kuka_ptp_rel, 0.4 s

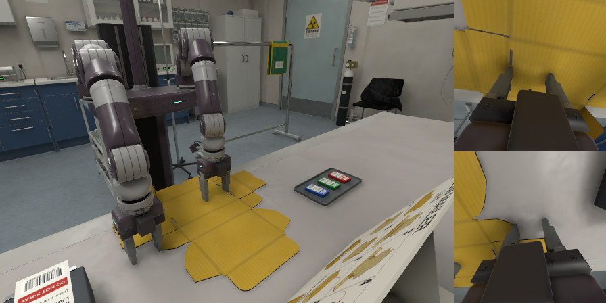R joints 6 78 9 47 -2 46 -8, 588 -252 13, -1 -2 -100, 6 -100 2, 50. L joints -22 62 21 67 1 31 22, 492 11 16, -1 0 -100, 0 -100 0, 70. Torso joints 706. Base. Camera 1037 -339 428, -74 55 -39, 60 80 -3

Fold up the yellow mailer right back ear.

R: PTP_REL {A1 0.23, A2 -10.78, A3 8.42, A4 11.70, A5 1.60, A6 -18.36, A7 -0.42}
R: GRIP(50.5)
L: PTP_REL {A1 0.05, A2 0.30, A3 -0.04, A4 -0.24, A5 0.05, A6 0.00, A7 -0.10}
